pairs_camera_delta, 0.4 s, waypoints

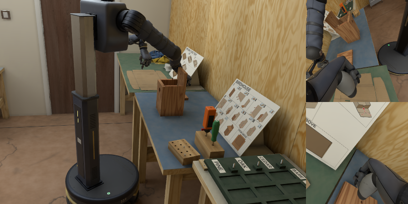R 245 -114 2032, -5 92 39, 98 -3 20, 0, tips 21 44 80, 18 48 125, 6 43 75, -10 40 66, -22 38 59. L -80 -263 2014, -20 86 47, -54 -50 68, 0, tips 21 -44 80, 18 -48 125, 6 -43 74, -10 -40 66, -22 -39 60. Base. Camera 723, 6 -92 -39

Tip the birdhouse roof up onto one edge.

R: position x=+0 y=+0 z=+0 thumb thumb_x=+1 thumb_y=+0 thumb_z=+0 index index_x=+0 index_y=+0 index_z=+0 middle middle_x=+0 middle_y=+0 middle_z=+0 ring ring_x=+0 ring_y=+0 ring_z=+1 little little_x=+0 little_y=+0 little_z=+0 | L: position x=+69 y=+88 z=-11 rotation rx=+0.3 ry=+25.8 rz=-4.3 thumb thumb_x=+0 thumb_y=+0 thumb_z=+0 index index_x=+0 index_y=+0 index_z=+0 middle middle_x=+0 middle_y=+0 middle_z=+0 ring ring_x=+0 ring_y=+0 ring_z=-1 little little_x=+0 little_y=+0 little_z=+1
